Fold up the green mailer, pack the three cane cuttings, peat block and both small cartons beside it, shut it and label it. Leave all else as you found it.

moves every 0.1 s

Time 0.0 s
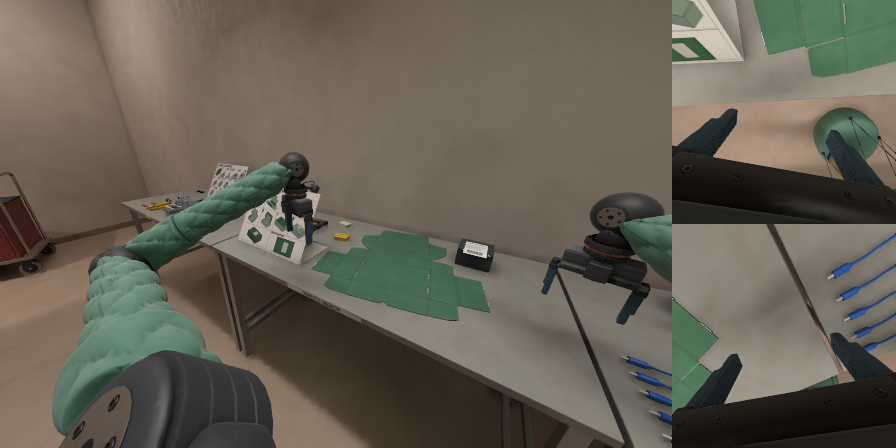C522 R639594351500600500563500423110e662589238 L470579416500600500563500423110e367578367 E551521

R500498499 L500498499
L500497499
R500495498e498497504 L500495498e502494502
R500492498e498494503 L500491498e501491502
R499488498e498490504 L500488498e502487502
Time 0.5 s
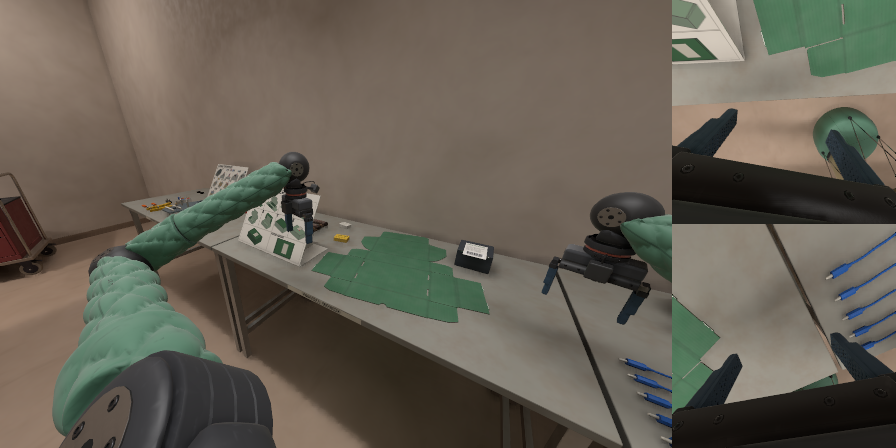C522 R639594351500600500563500423110e662590238 L470579415500600500563500423110e367579367 E551521

R499486499e498488504 L500486499e502485502
R500482499e498484504 L500482499e502481502
R500480499e498482504 L499479498e501479502
R500477498e498481504 L499477498e502478503
R500474498e498479505 L500474499e504478504
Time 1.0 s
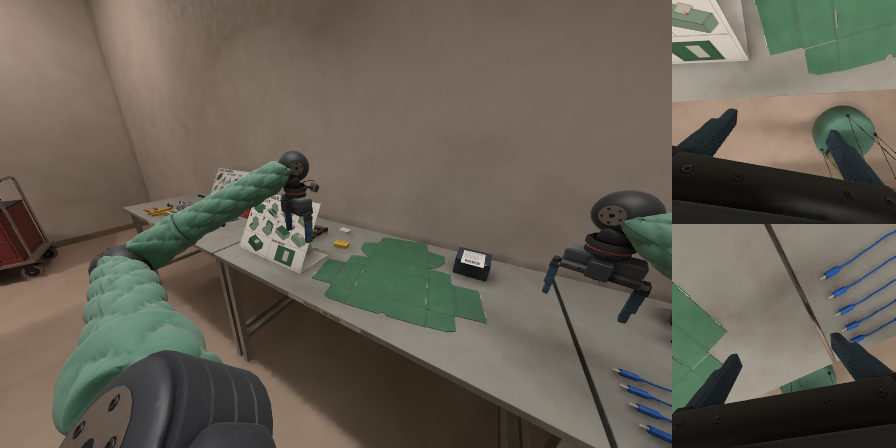C522 R639593351500600500563500423110e662589238 L470579415500600500563500423110e367578367 E551521

R500475499e498478505 L500474499e503476504
R500478499e498481505 L500477498e502478503
R500481499e498484505 L500481498e503482502
R499481499e497483504 L500481499e502480502
R499480498e498481504 L500479499e501477502
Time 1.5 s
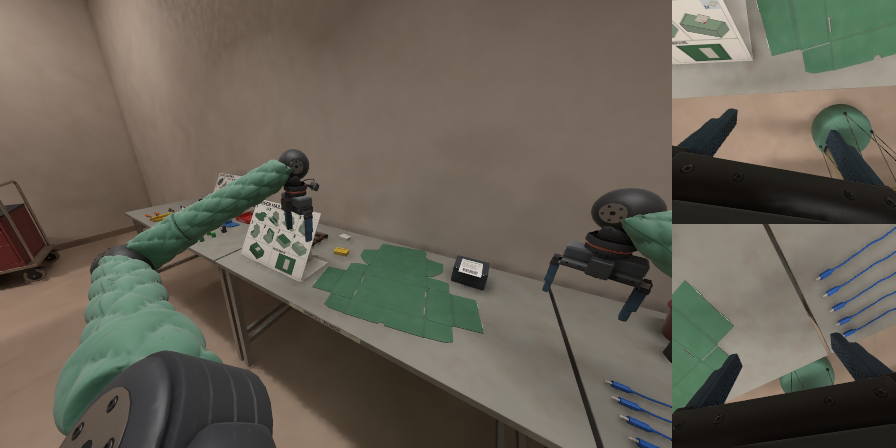C522 R639592351500600500563500423110e662588238 L470578415500600500563500423110e367578367 E551521

R500482498e498483503 L500481498e501479502
R500481498e498483504 L500481498e502480502
R500478499e498481505 L500478499e503479502
R500479499e498481505 L499478499e502478502
R500481499e498482504 L499481498e501479502
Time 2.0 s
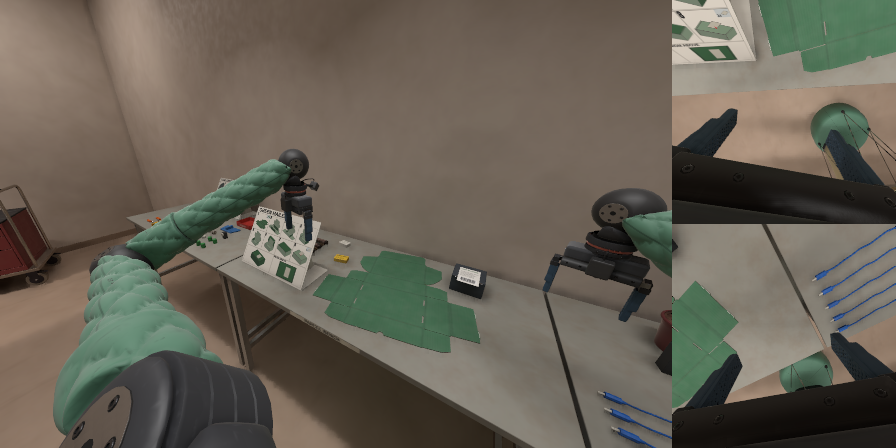C522 R639592351500600500563500423110e662588238 L470577415500600500563500423110e367578367 E551521

R499483498e498485504 L500483498e502481502
R499482498e497484504 L500481498e503481503
R500479498e497481504 L500478498e503478503
R500476498e498478505 L500476498e502475503
R500478498e498481505 L500478498e502477503
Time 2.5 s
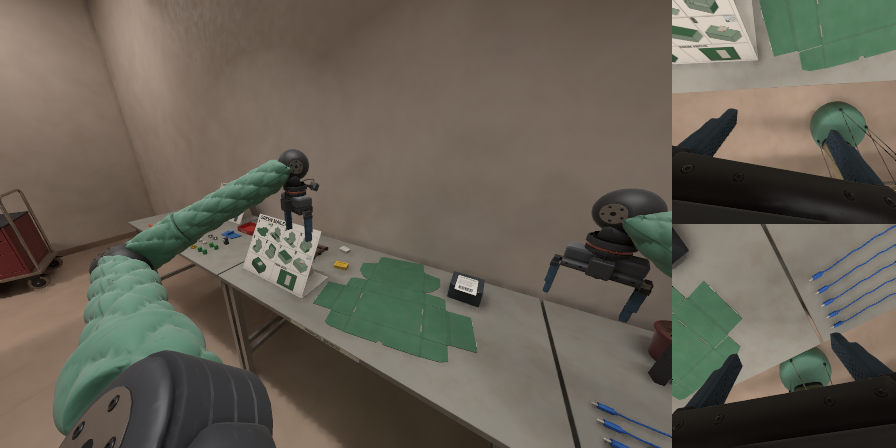C522 R639591351500600500563500423110e662589238 L470577415500600500563500423110e367579367 E551521

R500482499e497483505 L500481499e502480503
R500480499e497481505 L500479499e503478503
R500477499e498479505 L500478499e502476502
R499480498e498482504 L500480498e502479502
R499480498e498481505 L500479498e502478503
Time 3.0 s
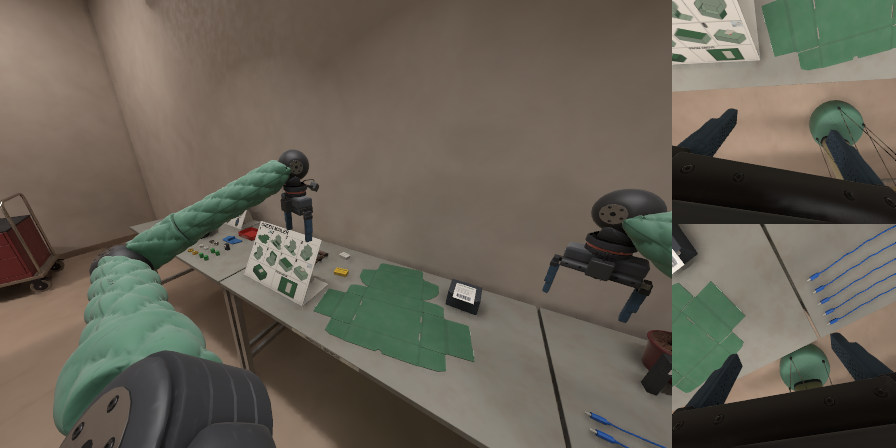C522 R639592351500600500563500423110e662588237 L470578415500600500563500423110e367578367 E551521

R500479498e498481505 L500479498e502478503
R500482498e497484505 L500482498e502481503
R500482498e497483505 L500481498e502480502
R500478499e497479505 L500478498e502476502
R500476498e498478505 L499476498e502475503
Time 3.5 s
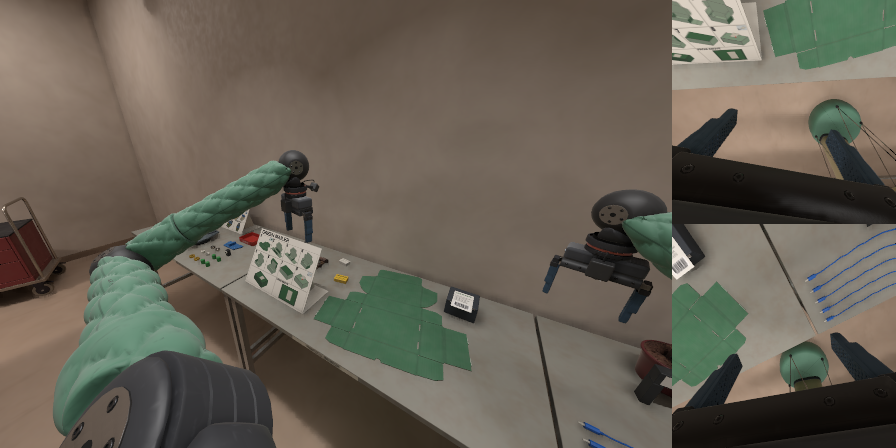C522 R639592351500600500563500423110e662590237 L470578415500600500563500423110e367580366 E551521

R499480498e498482505 L499479498e502478503
R500483498e497485505 L500482498e503481503
R500480499e497482506 L500479499e503479504
R500480499e497481505 L500479499e503479503
R499478498e497480505 L500479498e503478503
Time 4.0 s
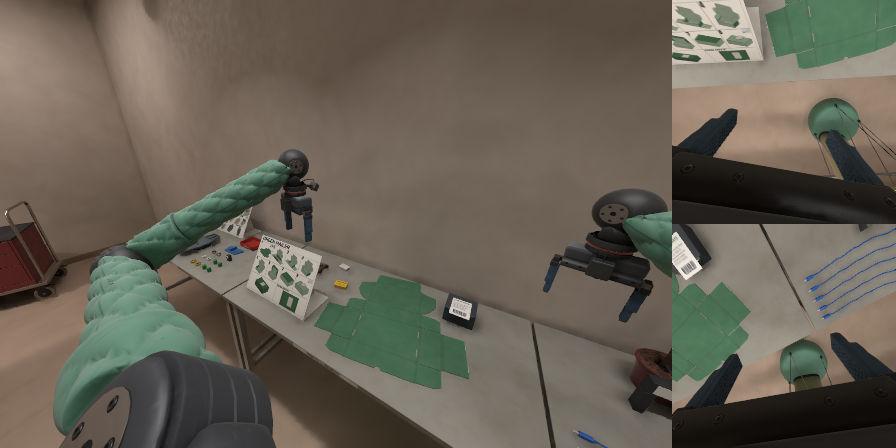C522 R639592351500600500563500423110e662590237 L470578415500600500563500423110e367580366 E551521

R499477498e497479505 L500477497e502475503
R500476498e498478505 L500476497e502474503
R500480498e498481505 L500479498e502477503
R500482498e497483505 L500481499e503480503
R500479499e497481506 L500479499e503478504
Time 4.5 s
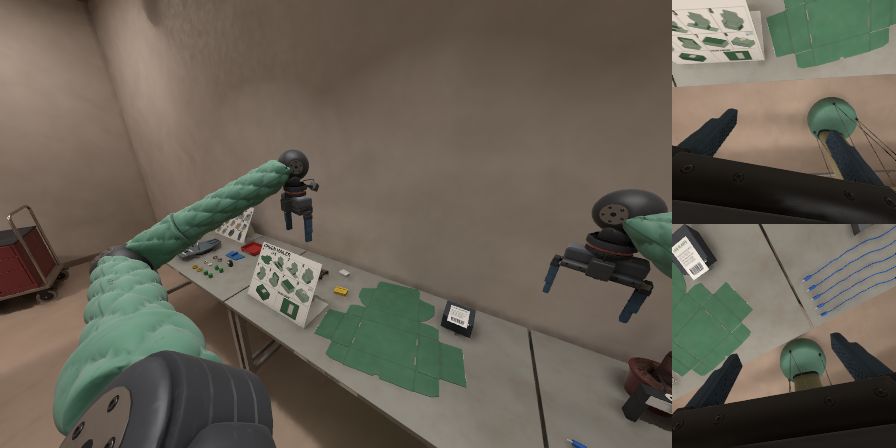C522 R639592351500600500563500423110e662588237 L470578415500600500563500423110e367578366 E551521

R500479499e497481506 L500479498e503478503
R499479498e497480505 L500478497e503477503
R499478497e498479505 L499477498e503476502
R500480497e498480505 L499480498e502476502
R500483498e497483505 L500483498e501478502
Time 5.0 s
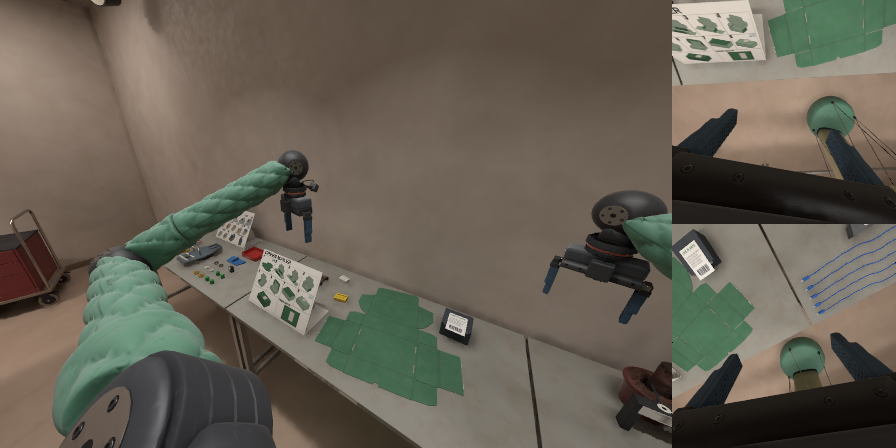C522 R639593350500600500563500423110e662590237 L469578415500600500563500423110e367580366 E551521

R500486499e497485505 L501486498e502480502
R500490499e497490505 L500489498e502485503
R500493498e497494506 L500492498e502491504
hold
hold
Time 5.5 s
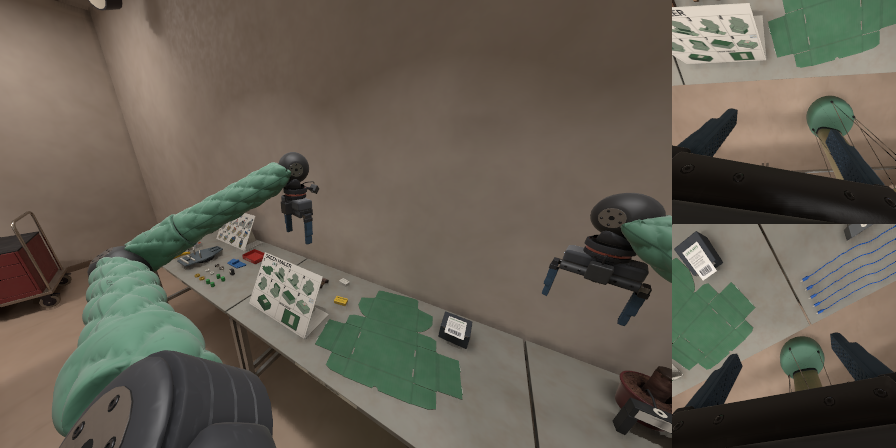C522 R639594350500600500563500423110e661589236 L470579415500600500563500423110e367579366 E551521

hold
hold
R499496498 L499495498
R500490498e497491506 L499490498e503488503
R500482498e497482506 L500482498e502479503
R500475498e497477506 L500475497e503473504
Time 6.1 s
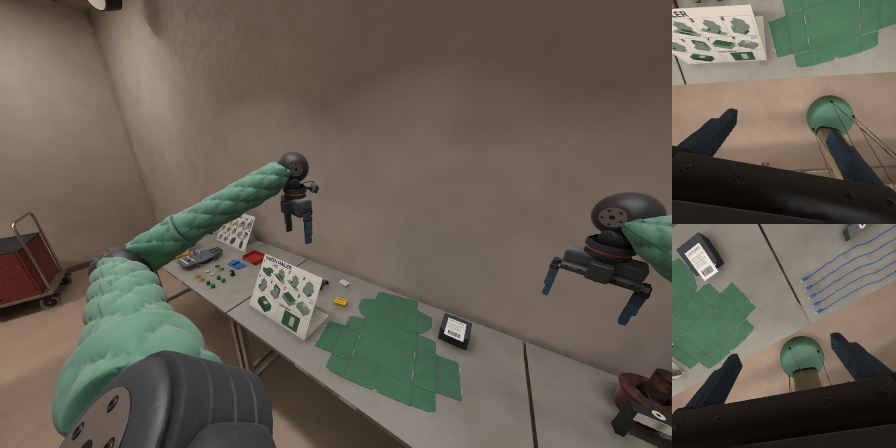C522 R639594350500600500563500423110e661589236 L469579415500600500563500423110e366579365 E551521

R499472497e497476507 L500472497e504474505
R499472498e497475507 L500472498e504473505
R500475499e497477507 L500474498e503474504
R500477499e497478506 L500476499e503474504
R500479498e497479506 L500478499e503476504
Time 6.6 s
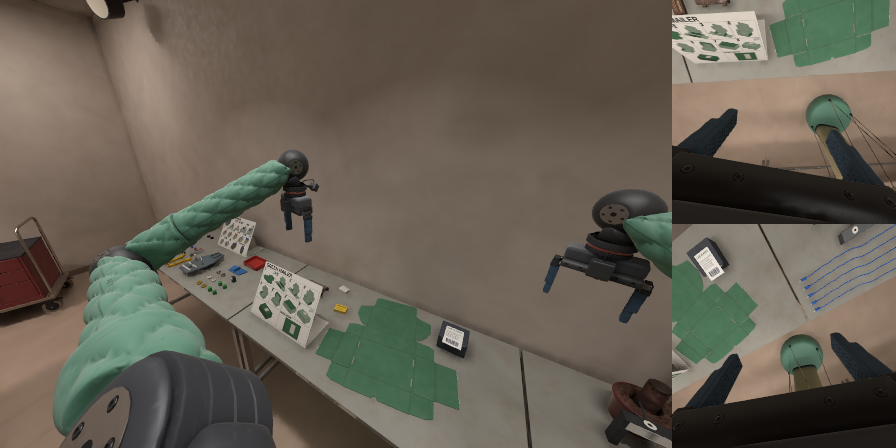C522 R639592350500600500563500423110e662588237 L470578415500600500563500423110e367577366 E551521

R500482498e497481505 L500481498e502476502
R500489497e497488505 L500489497e500482501
R499496497 Le501490502
hold
hold
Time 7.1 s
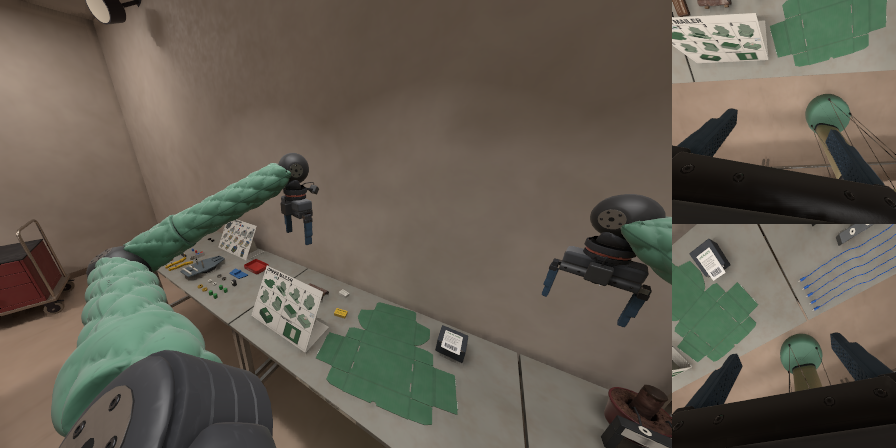C522 R638594350500600500563500423110e662590236 L470580415500600500563500423110e366579365 E551521

hold
hold
B501500503
B505501510
B510502520
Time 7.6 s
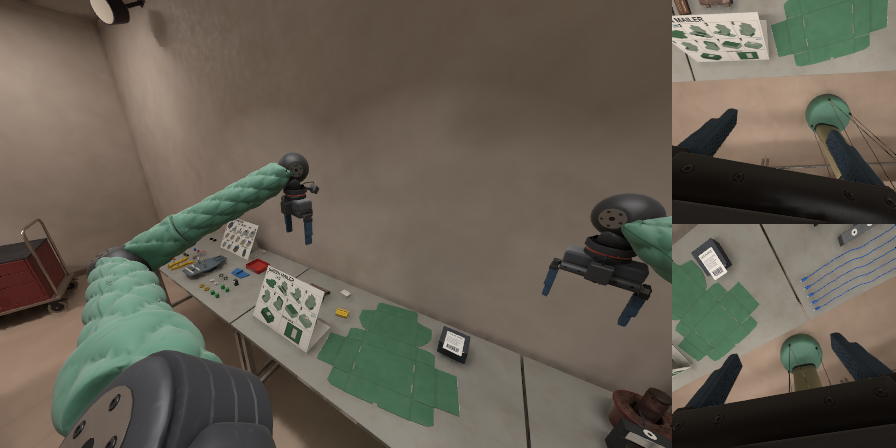C522 R638594350500600500563500423110e662590237 L470579415500600500563500423110e366579366 E551521

B515502529
B519503538
B523504546
B528505554
B530505559
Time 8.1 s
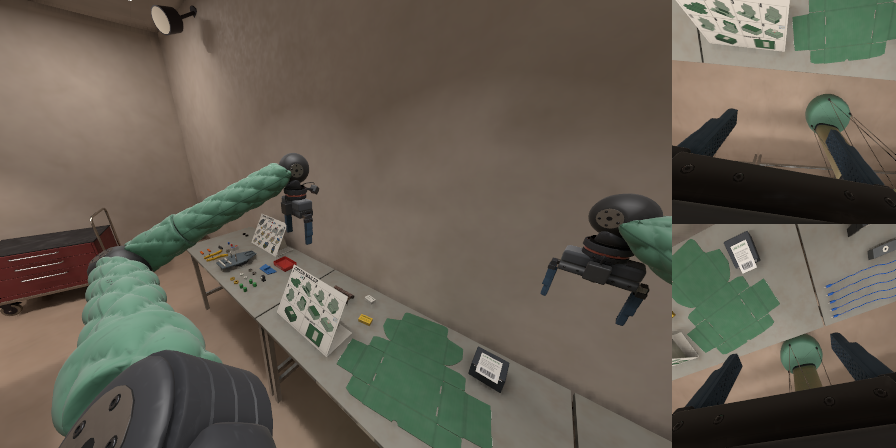C522 R638594351500600500563500423110e661590237 L470580415500600500563500423110e366579366 E551521

R499497497 B532506565
B532506565
B533506567
B533506566
B532506564
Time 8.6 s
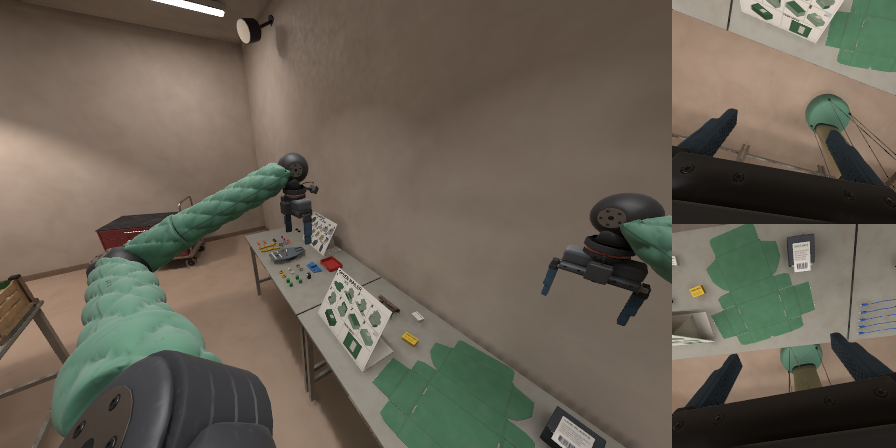C522 R638594350500600500563500423110e662590242 L469580415500600500563500423110e363579363 E551521

L500498498 B529506559
B527505553
B524504548
B520504540
B515503530
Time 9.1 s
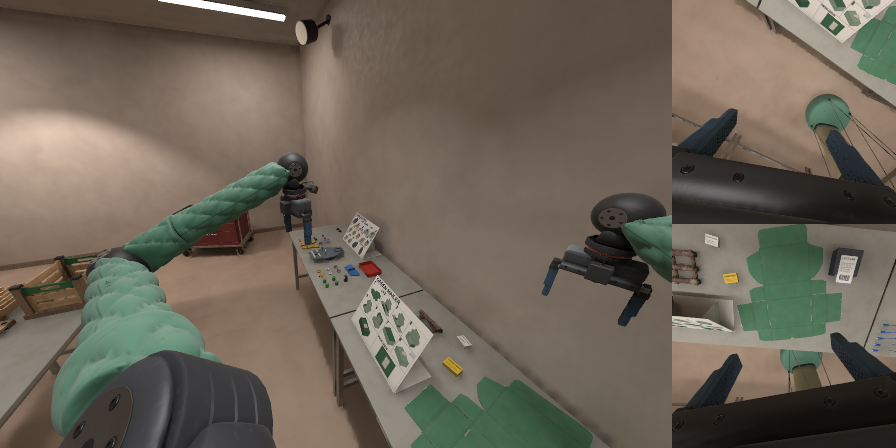C522 R638594350500600499563500423110e662590238 L469580414500600500563500423110e364579363 E551521

B510501522
B505500511
hold
hold
hold
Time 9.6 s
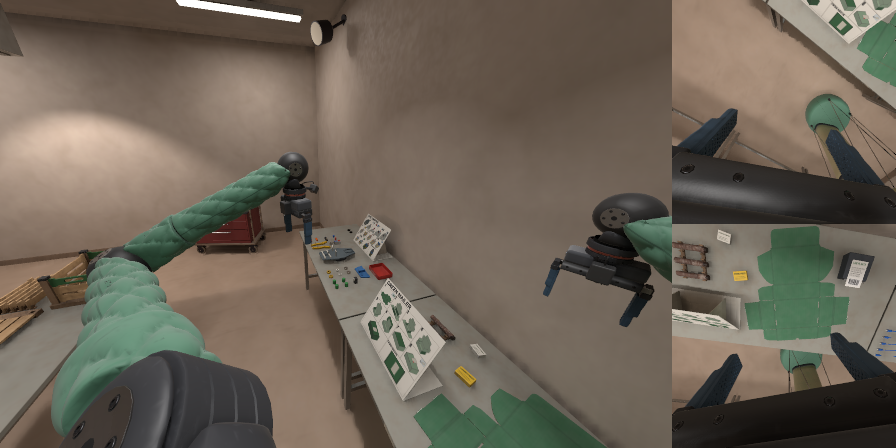C522 R639594350500600500563500423110e662590236 L469579414500600500563500423110e366579365 E551521

hold
hold
R500499499 E491505
E467519
E434538
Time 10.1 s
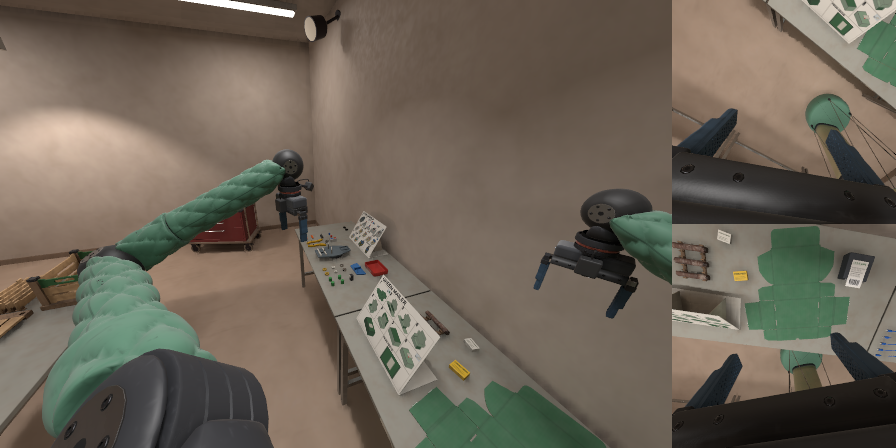C523 R636594353500600500565500424110e661589239 L466580414500600500565500424110e364578362 E550522

E402556
E380568
E371573
E378570
E401557
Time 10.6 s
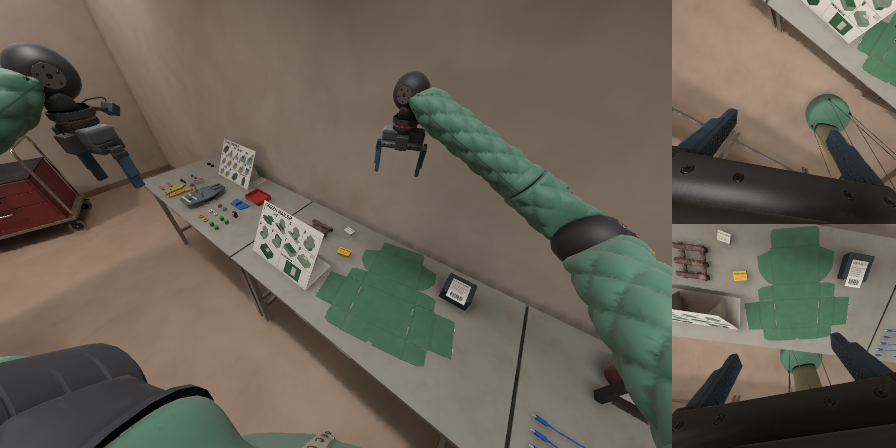C541 R548586407500600500595500470110e629582325 L371572368500600500595500470110e312571270 E517540

E434537
hold
hold
hold
L502498498
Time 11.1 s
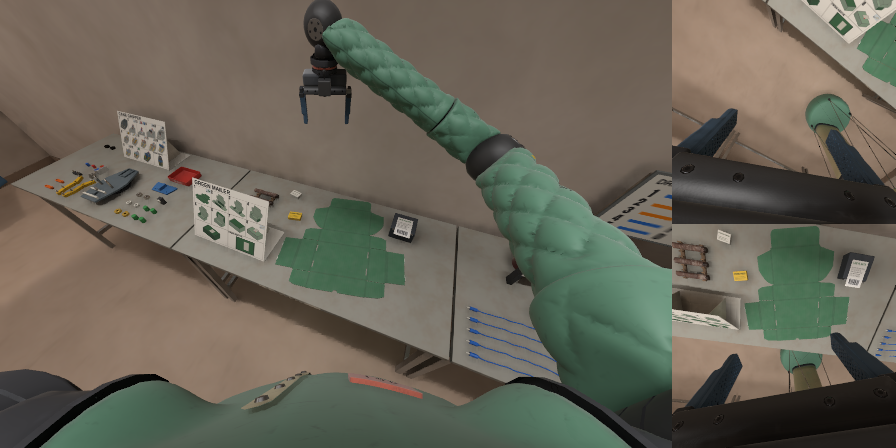C551 R494583415500600500600500499110e596578359 L336568326500600500600500499110e308568215 E500550

hold
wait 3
L501499498
L500500498
L500501499500499500500
L499503499500498499500
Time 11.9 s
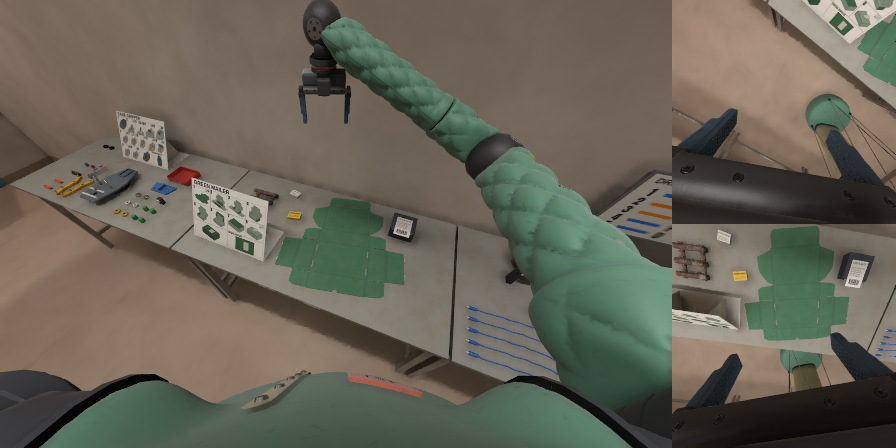C551 R494583415500600500600500499110e596578359 L335569326500600500600500500110e308568215 E500550

L499504498
L498506498501499499500e501504504
L497507499501498499500e500506502
L497508499500497498500e500504503
L497510499500497498500e500505501
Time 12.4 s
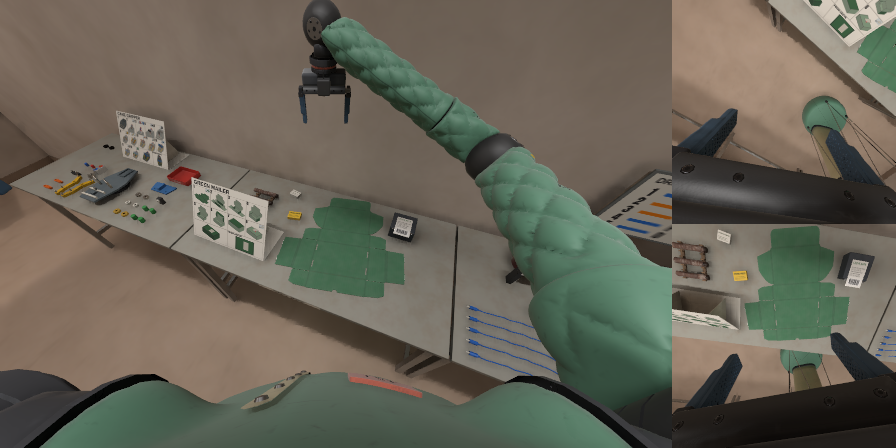C551 R494583415500600500600500499110e596578360 L333574326503600500600497504110e308571214 E500550

L496511499501498498500e501504500
L496514498500497498500e501507500
L496514499500497498500e501509502
L497516500500497498500e501510501
L497518501501496497500e502511502
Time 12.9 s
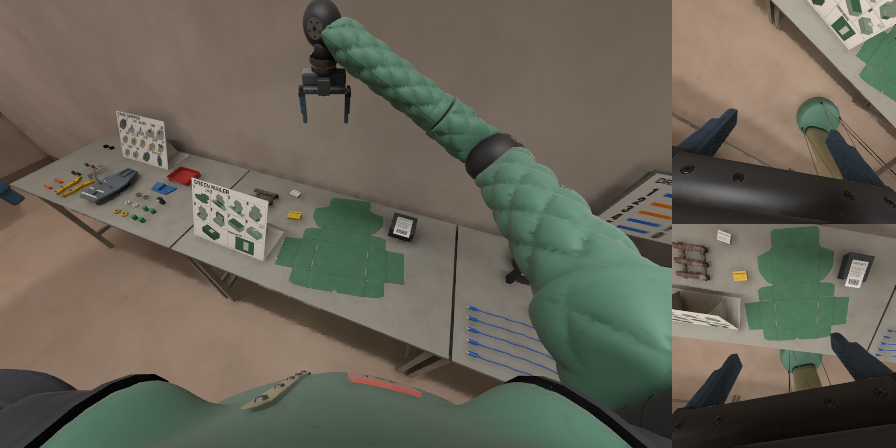C551 R494582415500600500600500499110e596578360 L331582327507600500599493509110e310578211 E500550

L497520501501496497500e502511500
L497522501500497497500e503514503
L498524501500497496500e503514502
L500524503501496496500e503514503
L501526504501496496500e504517504
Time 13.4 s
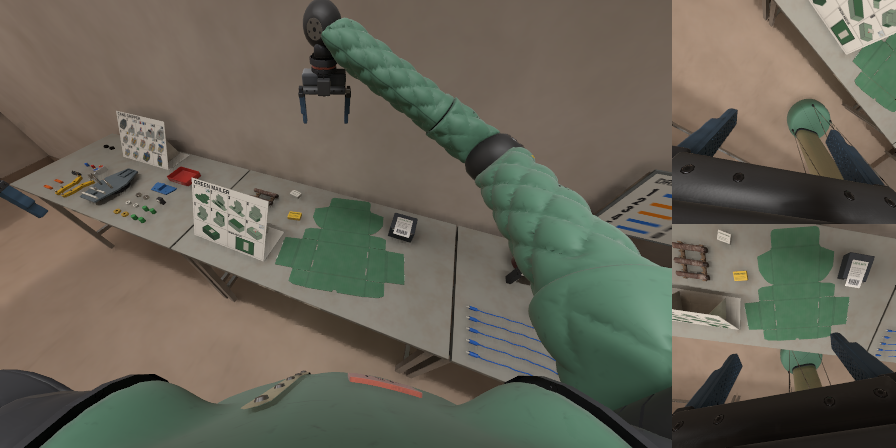C551 R494583415500600500600500499110e596578360 L329596329514599502598486516110e312588210 E500550

L502526505501496496500e504516505
L504527506501496496500e505519506
L505526508502497496500e505520508
L507526511502497495500e505519509
L509526512503497495500e506520510
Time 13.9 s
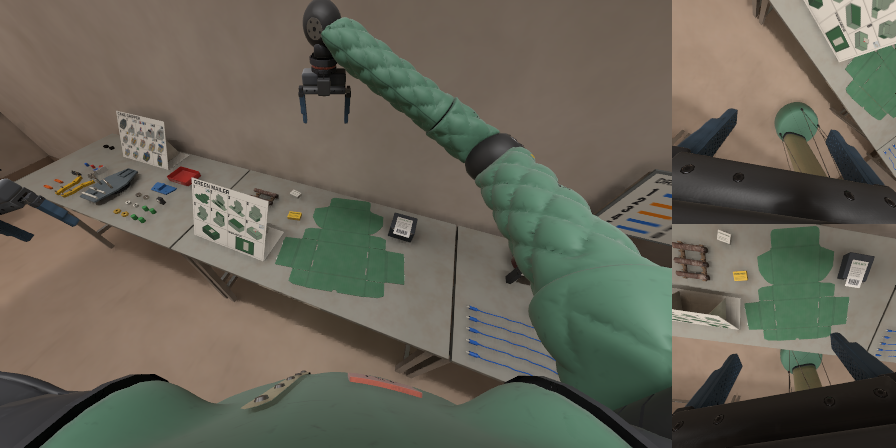C551 R494583415500600500600500499110e596578360 L330610333521598505595479521110e316601211 E500550

L511524514504496495500e507521511
L513523517504496495500e508523514
L515521519505497495500e509523516
L517521522506497494500e509523518
L519520524506497494500e510524520
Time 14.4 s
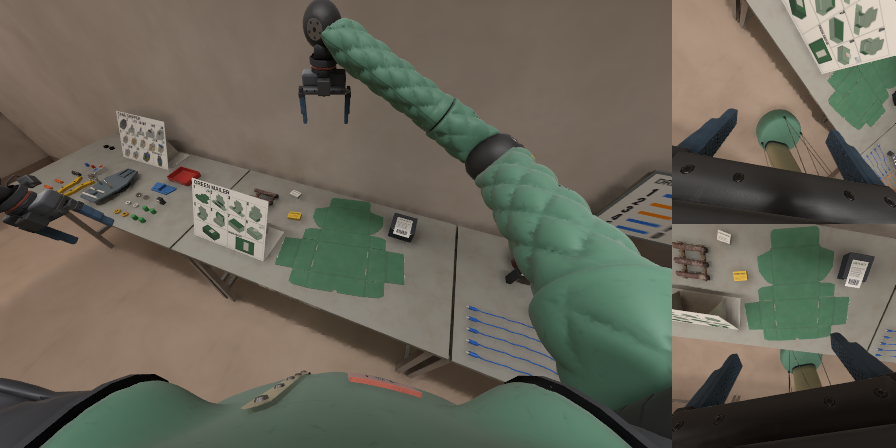C551 R494583415500600500600500499110e596579359 L337625344531594514590466526110e322615216 E500550

L521519526505498495500e511525523
L524517527505498495500e511522525
L528518529505498494500e512523527
L530518529504499494500e512521529
L534519529502500495500e512520532
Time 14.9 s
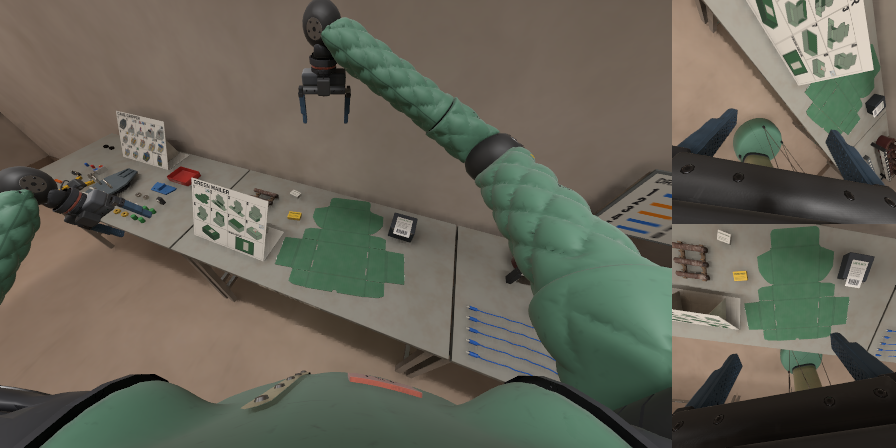C551 R494583415500600500600500499110e596578359 L350636360541589522585454526110e329628227 E500550

L537520529501501495500e512518534
L541522529500502496500e513516535
L542521527500503497500e513513536
L545521526499504497500e513512538
L546521524498504497500e513511539
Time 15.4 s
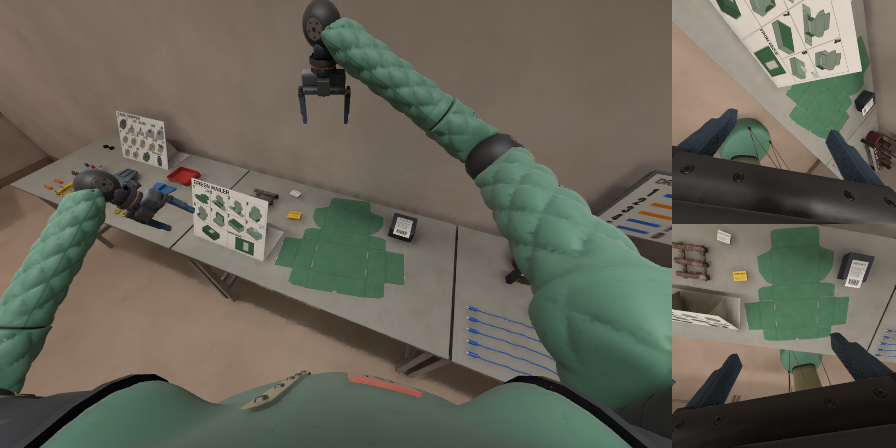C551 R493583415500600500600500499110e596579359 L370648374547586520583449523110e335636243 E500550

L548520524498504498500e513509540
L548519522498504499500e514508540
L548517521498505499500e514506540
L549516520498505499500e515504541
L548514518498505500500e515503540
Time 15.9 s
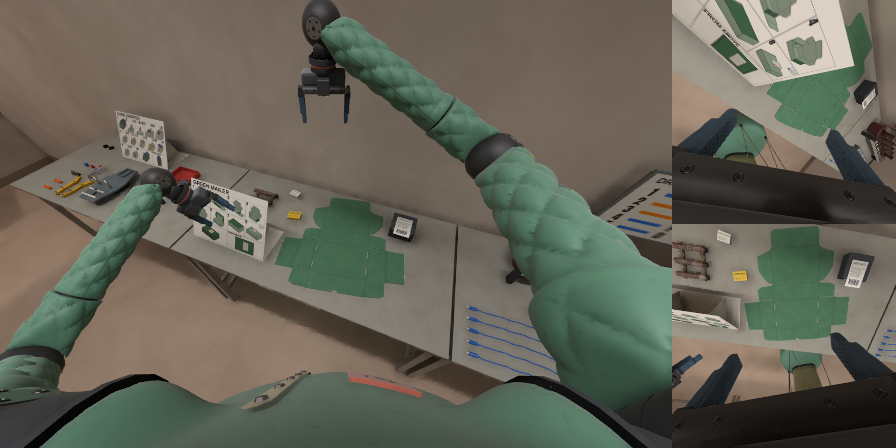C551 R493583414500600500600500499110e595578359 L396659387551585511583447518110e341639261 E500550

L548513517498505501500e516502540
L545512516499505502500e516500539
L545511515499505502500e516498539
L544510513499505502500e516497539
L543509512499505503500e517496539
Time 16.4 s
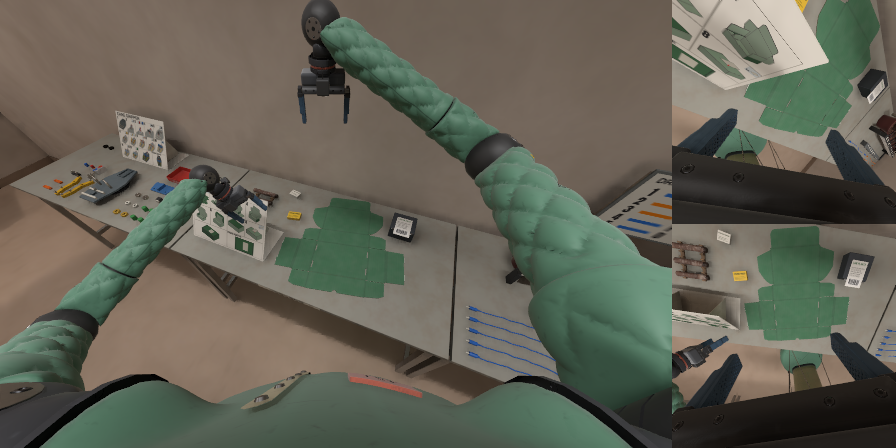C551 R493583414500600500600500499110e595578359 L423668397549587502586451511110e347638280 E500550

L540509510499505503500e516494537
L539509509500505504500e517493536
L536508509500505504500e517492535
L533507508500504504500e516491534
L532507507500504505500e516490534
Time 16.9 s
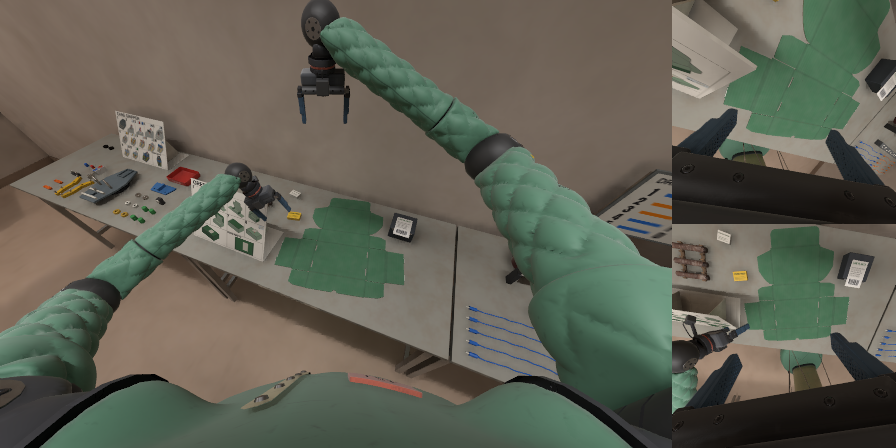C551 R493583414500600500600500499110e595578358 L443674403543590497590457503110e353633296 E500550

L529507506500504505500e516489533
L525506506501504505500e516488531
L523506505501504506500e516488530
L521505505501504506500e516488529
L519505505501504505500e515487527
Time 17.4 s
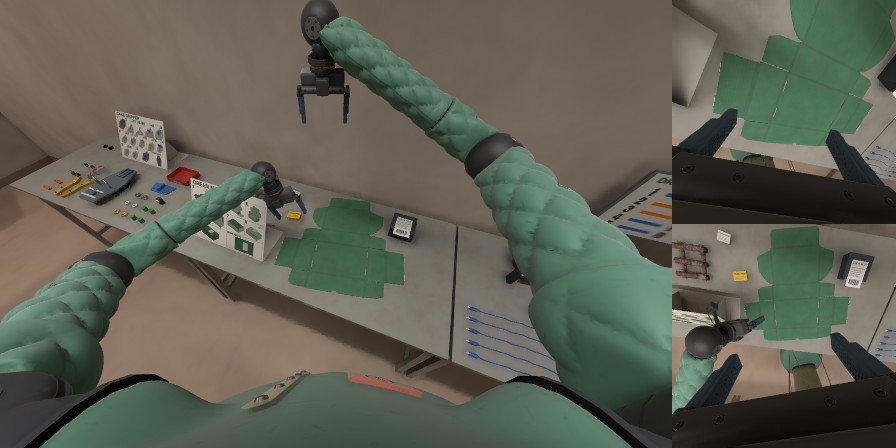C551 R493583414500600500600500499110e594578358 L457679406533594495594467496110e359626310 E500550

L516505505501503505500e515486526
L513505504501503506500e515487524
L512504504501503506500e515488523
L510503504501502505500e514488521
L508503504501502505500e513488520
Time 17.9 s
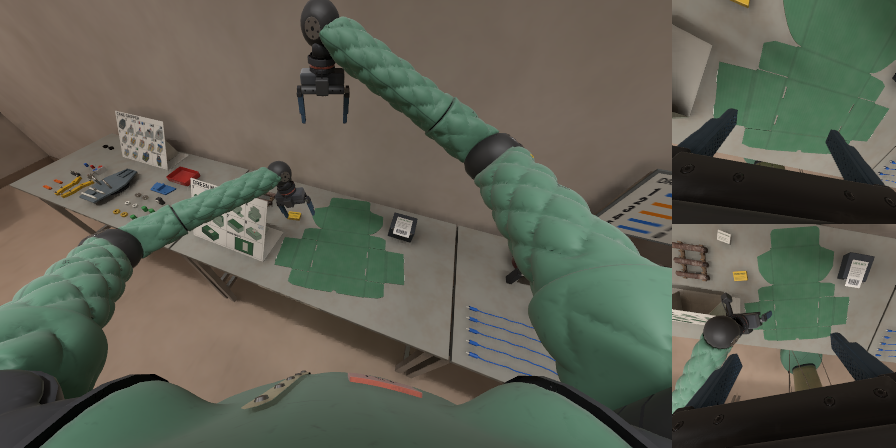C551 R493583414500600500600500499110e594578358 L463682409523597495597476490110e363618321 E500550

L506502504502503505500e513488519
L505502504502502505500e513489517
L504502504501502505500e513490516
L503502503501502504500e513491516
L502501503501501504500
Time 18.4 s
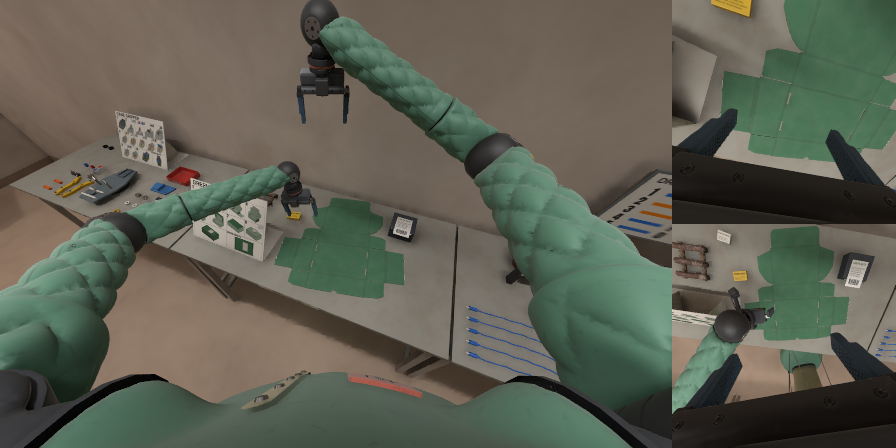C551 R492583413500600500600500499110e594578358 L465685412514599496598486485110e366610328 E500550

L501500503501501504500e511492513
L501500503501501504500
L501499503502501503500e510493511
L501500501501501502500
L500499501501501502500e510496509
